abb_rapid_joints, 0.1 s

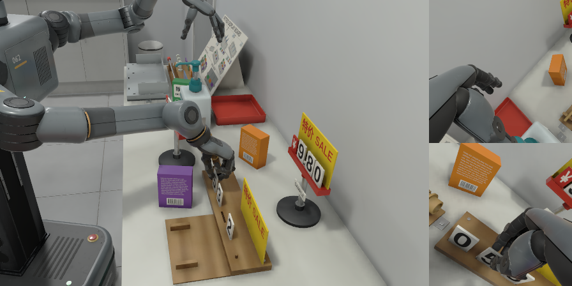R joints 73 55 -79 90 65 -49 42, 699 -145 871, -5 -2 -100, 95 30 -5, 7, tips 17 35 124, 25 59 125, 6 59 125, -13 40 66. L joints 66 63 -30 110 65 -101 53, 602 215 1150, 0 0 -100, -100 -7 0, 96, tips 17 13 122, 29 -106 123, 6 -107 125, -18 -107 121. Torso joints 583. Camera 764 -964 1483, -8 85 -53, 99 11 4
T_ROB_R: MoveAbsJ [73.3,55.4,-79.3,89.6,65.4,-49.1,41.8], vmax, fine, tool0;
T_ROB_R: g_MoveTo 7.4;
T_ROB_R: Set_thumb [16.6,35.2,123.8];
T_ROB_R: Set_index [24.6,59.1,124.8];
T_ROB_R: Set_middle [5.6,59.1,124.8];
T_ROB_R: Set_ring [-13.1,40.2,66.4];
T_ROB_L: MoveAbsJ [66.2,62.8,-29.5,110.1,64.5,-101.0,52.6], vmax, fine, tool0;
T_ROB_L: g_MoveTo 96.0;
T_ROB_L: Set_thumb [16.9,12.7,122.0];
T_ROB_L: Set_index [29.1,-106.0,123.5];
T_ROB_L: Set_middle [5.6,-106.9,124.6];
T_ROB_L: Set_ring [-18.0,-107.0,121.0];
Set_torso [583.4];

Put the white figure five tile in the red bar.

T_ROB_R: MoveAbsJ [72.8,55.1,-79.5,89.4,64.7,-48.5,42.1], vmax, fine, tool0;
T_ROB_R: g_MoveTo 0.4;
T_ROB_R: Set_thumb [16.6,40.2,123.8];
T_ROB_R: Set_index [23.6,53.5,124.9];
T_ROB_R: Set_middle [5.6,53.4,124.8];
T_ROB_R: Set_ring [-13.4,40.8,65.7];
